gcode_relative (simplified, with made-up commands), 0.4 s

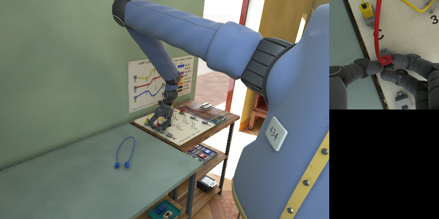R 307 -922 36, 22 -28 -94, -95 -29 -13, 2, tips 0 -13 159, 15 20 162, -15 4 159. Base. Camera 399 287 684, -10 -91 -40, -100 9 5

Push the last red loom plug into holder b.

G91 G1 X-0.1 Y-0.7 Z4.4 A0.0 B0.0 C0.0 S0.0
M100 (middle) 0.0 1.2 0.3
